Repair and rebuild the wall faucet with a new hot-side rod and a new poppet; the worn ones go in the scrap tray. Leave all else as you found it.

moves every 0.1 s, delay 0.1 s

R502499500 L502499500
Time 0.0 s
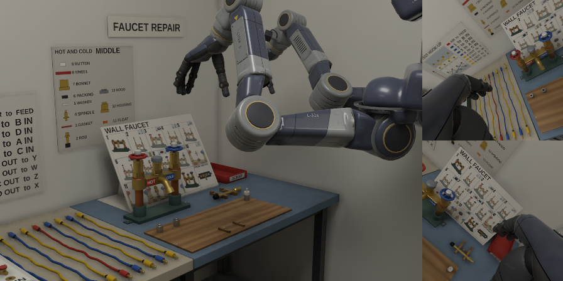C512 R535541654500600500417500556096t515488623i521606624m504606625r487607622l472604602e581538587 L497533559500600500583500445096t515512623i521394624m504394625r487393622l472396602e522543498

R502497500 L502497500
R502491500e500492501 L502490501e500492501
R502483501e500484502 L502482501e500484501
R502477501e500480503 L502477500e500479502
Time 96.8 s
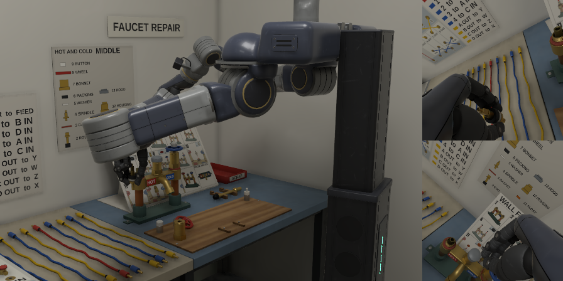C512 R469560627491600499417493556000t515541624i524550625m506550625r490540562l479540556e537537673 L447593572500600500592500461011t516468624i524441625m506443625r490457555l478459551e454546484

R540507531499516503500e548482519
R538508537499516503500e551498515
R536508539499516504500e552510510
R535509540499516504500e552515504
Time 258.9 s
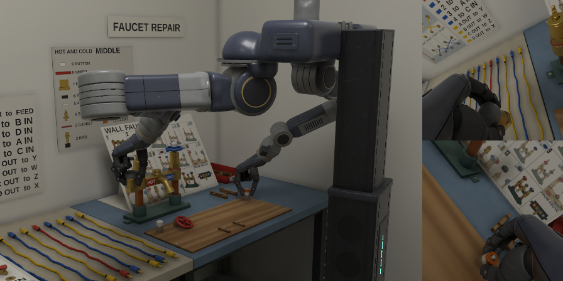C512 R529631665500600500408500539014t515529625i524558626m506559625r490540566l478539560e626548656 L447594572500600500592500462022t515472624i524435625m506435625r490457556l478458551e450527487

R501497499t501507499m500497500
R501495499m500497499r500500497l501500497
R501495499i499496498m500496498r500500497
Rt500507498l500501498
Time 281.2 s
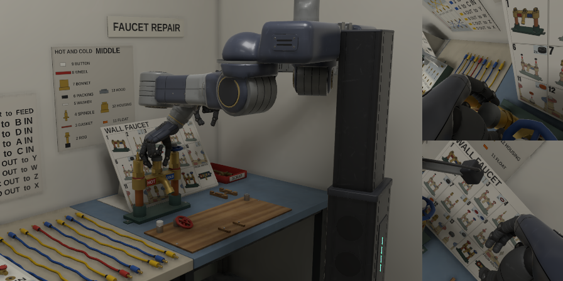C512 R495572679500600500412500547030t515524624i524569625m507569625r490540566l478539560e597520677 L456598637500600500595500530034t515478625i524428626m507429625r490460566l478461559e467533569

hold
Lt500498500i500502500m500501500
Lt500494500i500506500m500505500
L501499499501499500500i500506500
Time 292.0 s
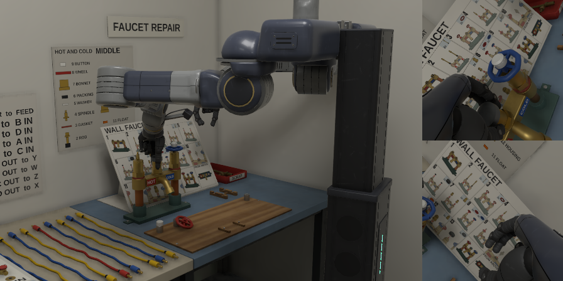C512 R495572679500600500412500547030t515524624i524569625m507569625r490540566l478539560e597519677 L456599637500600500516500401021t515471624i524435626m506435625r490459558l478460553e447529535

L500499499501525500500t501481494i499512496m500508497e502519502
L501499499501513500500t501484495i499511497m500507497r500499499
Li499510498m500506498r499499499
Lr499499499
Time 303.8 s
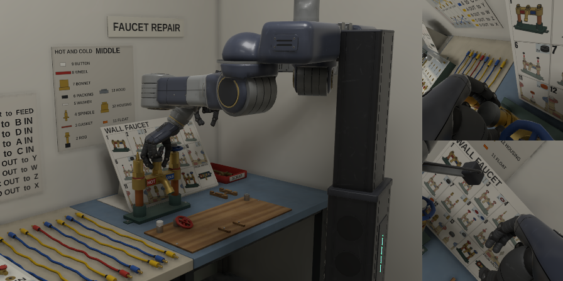C512 R495572679500600500412500547030t515524624i524569625m507569625r490540566l478539560e597520677 L456599637500600500595500530026t515473624i524433626m507432625r490460566l479461559e467534569

L501499499500503500500t500497499i500502499m500502499
L501499499500522500500t501488497i499506498m500505498r500500498l500500498e486494486
L500499498500543500500t502481494i499511497m500510496r500500497
L500499498501553500500t502479493i498512497m499512496r500500497l501500497e467489459
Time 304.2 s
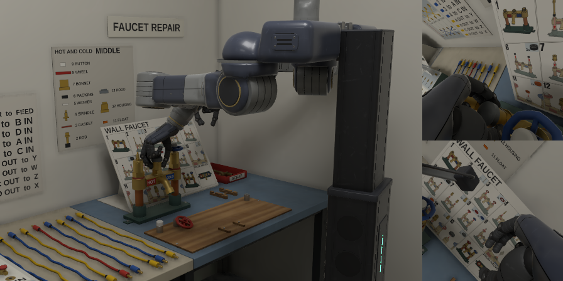C512 R495572679500600500412500547030t515524624i524569625m507569625r490540566l478539560e597519677 L456599637500600500600500497022t515471624i524434625m506434625r490460564l478461558e461532562

L500499498501555499500r500500497
L500499498500555499500r500500497l501499498e475495456
L500499499500553500500t500479493r500500497l501499498
L500499499501547500500r500500497l500500498e486493467
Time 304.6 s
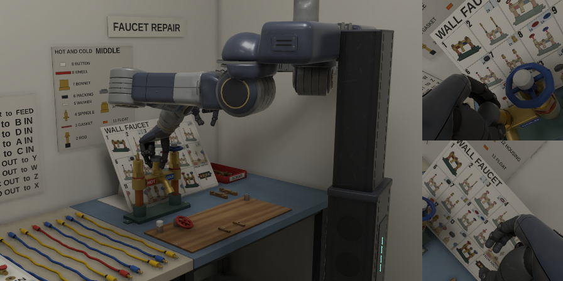C512 R495572679500600500412500547030t515524624i524569625m507569625r490540566l478539560e597520677 L456599637500600499573499432021t516471624i523434625m505435625r490460561l479460555e451530548

L500499498501539499500i499511497l500500498
Re498501501 L500499498500535499500m501510496r500499497l500500498e495501483
L500499499500534500500
L500499499501533500500l500499498
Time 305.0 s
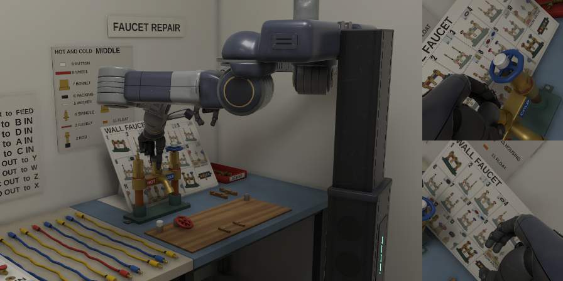C512 R495572679500600500412500547030t515524624i524569625m507569625r490540566l478539560e597520677 L456599637500600499516499401021t516471624i524435625m506435625r490459558l479460552e447529535

L500499499501532499500
L500499499501525499500t500479493r500499499
L500499499501513500500
hold
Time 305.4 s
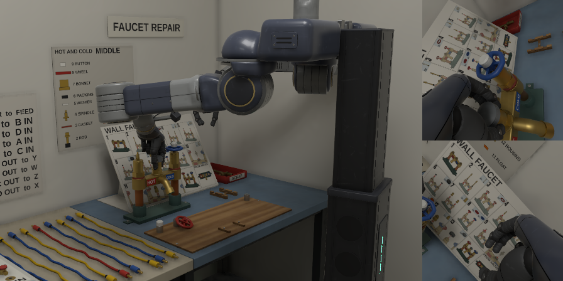C512 R495572679500600500412500547030t515524624i524569625m507569625r490540566l478539560e597520677 L456599637501600500483501402021t515471624i524435625m506435625r490458557l478459551e447537534

Lr499499499l500499500
hold
Lt500489497i499505499m500505498
L501499499500499500500t501500500i500501500m500501500r501501500l500501500
L501499499500491500500t500501500i500499500m500499500e499491502
L501499499500479500500t500502500i500497500m500497500
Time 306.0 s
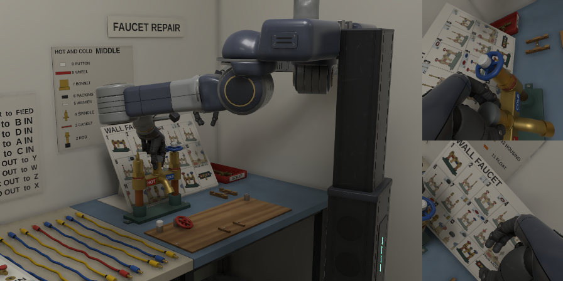C512 R495572679500600500412500547030t515524624i524569625m507569625r490540566l478539560e597520677 L456599637501600500482501402023t516472624i524435625m507434625r490458556l478458551e447537534

L501499498500471500500t500503500i500496500m500496500e499481504
L502500498500467500500t500506500i500493500m500493500r500501502l501500501e501501504
L501500499500464500500m500495500r500501504l501502503e504522508
L500499499500462500500r499501507l501501505
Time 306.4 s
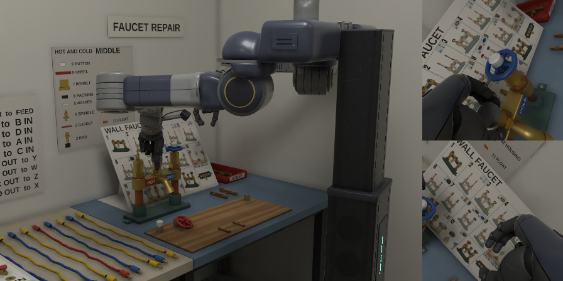C512 R495572679500600500412500547030t515524624i524569625m507569625r490540566l478539560e597520677 L456599637500600500527500404034t515478624i524429625m507428625r491459557l478459552e447535535

L500499499500458500500
L501499499500454500500r500500504l500500502
L502500499499452500500r500500502l500500502
L501500499499452500500r500500502e522502543
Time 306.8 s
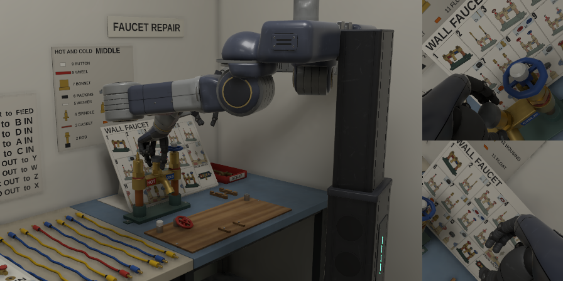C512 R495572679500600500412500547030t515524624i524569625m507569625r490540566l478539560e597520677 L456599637501600501579500439038t515480624i524427625m507426625r490460564l479460556e452538548

L501500498499453500500r500500502l500500502
L501501498499457501500l500500502
L502506497499474500500
L501509497499491500500
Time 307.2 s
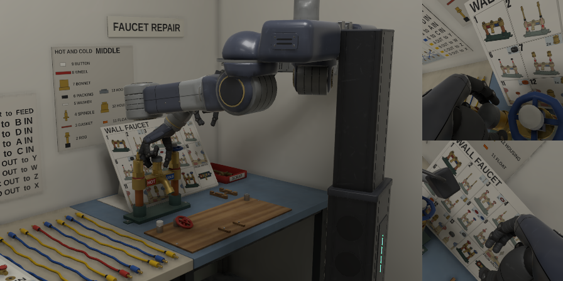C512 R495572679500600500412500547030t515524624i524569625m507569625r490540566l478539560e597520677 L456599637500600501600500499039t515480624i524427625m507426625r490460566l478460559e461540562

L500509497
L501506498
L501503499
hold
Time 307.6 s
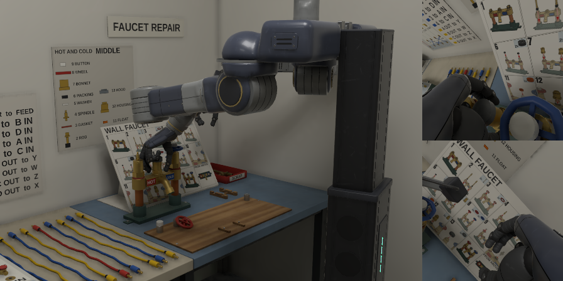C512 R495572679500600500412500547030t515524624i524569625m507569625r490540566l478539560e597520677 L456602637500600500600500502039t515480624i524427625m507426625r490460566l478460559e462542562

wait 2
L500499498
hold
L500499498
L500498497
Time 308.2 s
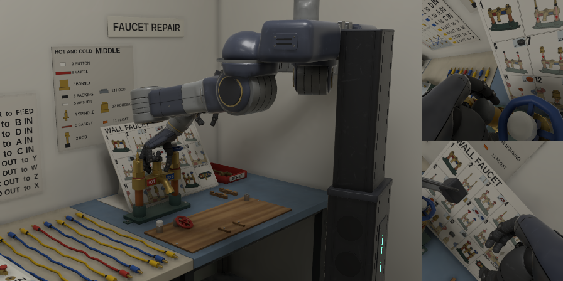C512 R495572679500600500412500547030t515524624i524569625m507569625r490540566l478539560e597520677 L456603637500600500600500502039t515480624i524427625m507426625r490460566l478460559e462542562

hold
hold
Lt500499500i500501500m500501500
Lt500491500i500510500m500509500
L500500499500499500500t500494499i499503499m500503499
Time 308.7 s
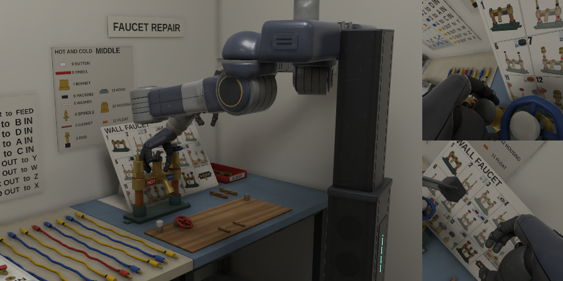C512 R495572679500600500412500547030t515524624i524569625m507569625r490540566l478539560e597520677 L456602637500600500600500502034t515478624i524429626m507429625r490460566l478460559e462542562

L500500499500500500500t502479495i499510498m499510497r500500498l501500499
L501499499500502500500t504465486i498517494m499515493r500500497l501500497e499497499
L500499498500500500500t506456477i497524491m499521490r500500497e499496499
Lt504464483i497519493m499517492r500500497l501500498
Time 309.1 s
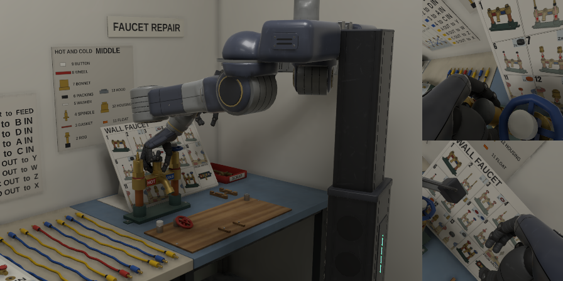C512 R495572679500600500412500547030t515524624i524569625m507569625r490540566l478539560e597520677 L456603637500600500600500501023t516471623i524433625m506433624r490460563l479460557e462541562

Lt503467486i497518494m500517493r500500497l500500498
L499498498500501500500t504464483i497521493m500519492r500500497l500500498
Lt504460480i497523492m500521491r500500497l500500498
L500499498501502500500t504458478m499521490r500499497l500499498
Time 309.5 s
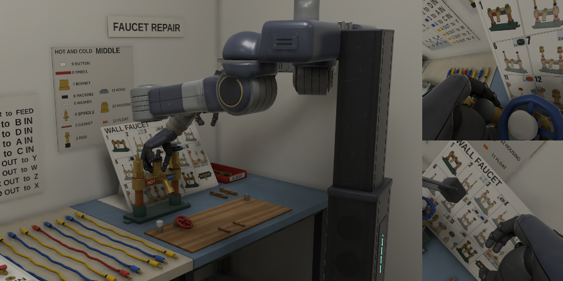C512 R495572679500600500412500547030t515524624i524569625m507569625r490540566l478539560e597520677 L456603637500600500600500501023t516471624i524433625m507434624r490460560l479460555e462541562

L500499498501516500500t504459479m499520491l500499498
L500499498500531500500t504461481i496520493r500499498l500499498
L500499498500538500500t503467485i497517494m498516493r499499498l500499498e480495471
L500499498500540500500t502472489i497514496m498514495
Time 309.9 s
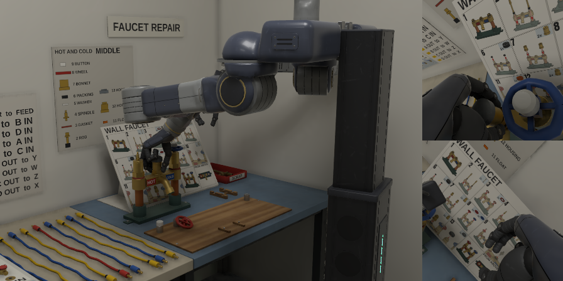C512 R495572679500600500412500547030t515524624i524569625m507569625r490540566l478539560e597520677 L456603637500600500593500464023t515471624i524434625m507434624r490459557l478459552e455540553

L500499498501541500500t503469488i497515495m498515494r500499499l500499499e483496468
L500499499501540500500t502467486i497517494m500516493r500498499
L500499499501535500500t499468486
L501499500501531500500m500514494e493498481
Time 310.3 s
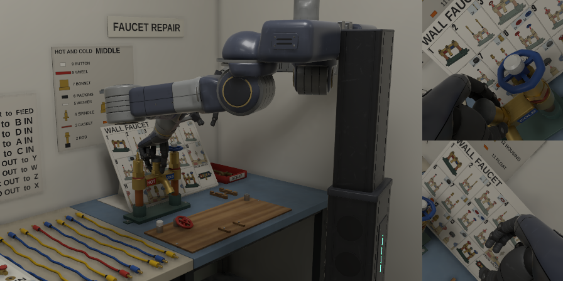C512 R495572679500600500412500547030t515524624i524569625m507569625r490540566l478539560e597520677 L456603636500600500564500423022t521471624i524433625m505435624r490457556l478458551e450539542

L502499500500529500500t494468486
L502499500500527500500
L502499500501517499500
Lt490468486m502512494
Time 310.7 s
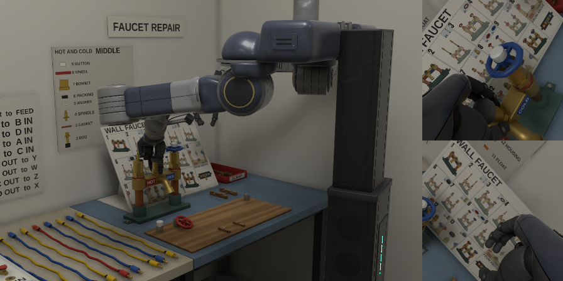C512 R495572679500600500412500547030t515524624i524569625m507569625r490540566l478539560e597520677 L456603636500600500530500404021t524471623i523433625m504437624r490457556l478458551e448538535

Lt488468486
Lt486469487
L503499500500504500500
L503499499500514500500t484469487
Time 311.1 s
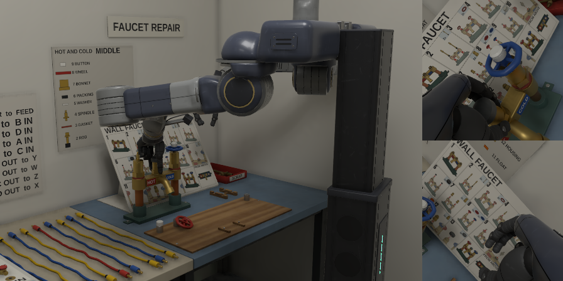C512 R495572679500600500412500547030t515524624i524569625m507569625r490540566l478539560e597520677 L455603636500600500527500404021t525471623i523433625m504437624r490457556l478458551e448539534

L503499499500522500500e500503498
L503499500500517500500
hold
Lm501509495
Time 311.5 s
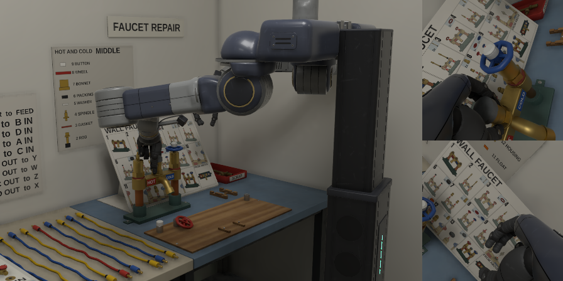C512 R495572679500600500412500547030t515524624i524569625m507569625r490540566l478539560e597520677 L455603636500600500508500400020t514471623i523432625m505438623r490457556l478458551e447539533

hold
L506498500500502499500t496478492i499514496m500507497
Lt498492498i500505499m500502499
L507498500500501500500t500501500i500499500m500499500
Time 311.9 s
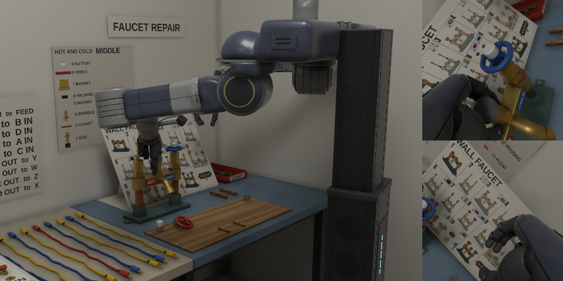C512 R495572679500600500412500547030t515524624i524569625m507569625r490540566l478539560e598520677 L455603636500600500508500400021t514471624i524432625m505438624r490457556l478458551e447540533

L506499500500501500500t500502500i500498500m500497500
L506499499500502499500t500502500i500497500m500496500
L505497499t500503500i500496500m500496500
L504494499500501500500t501513500i500488500m501486501r500502504l500502503
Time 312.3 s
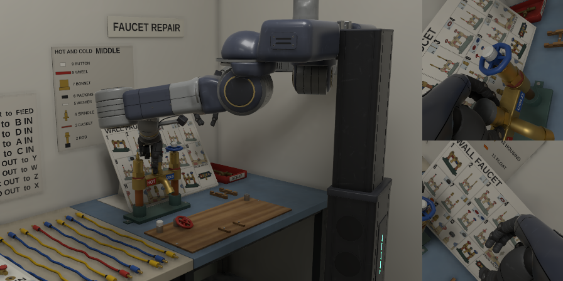C512 R495572679500600500412500547030t515524624i524569625m507569625r490540566l478539560e598520677 L456602637500600501506501400029t513475624i524429625m505433624r490457556l478458551e447540533

L503484499500502502500t502521500i500482500m502476500l500501503
L501473498500503504500t501516500i500487500m501480500r500502507l501502506e498485501
L500468497500504505500m501491500r500500504l501501504e497479499
L501469497501504505500t500502500m500500501r500500502l500500503e498480500
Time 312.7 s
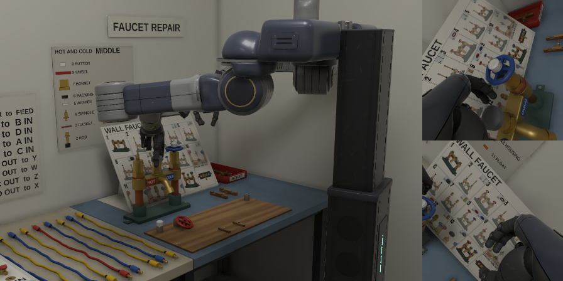C512 R495572679500600500412500547030t515524624i524569625m507569625r490540566l478539560e597520677 L456592637495600501502501400066t515493624i524413625m506411624r490459562l479460556e447534533

L504472495501504504500r500500502l500500502
L507476489501504505500
L516485476501505506500r500500502
L525494466501506507500r500500502l500500501
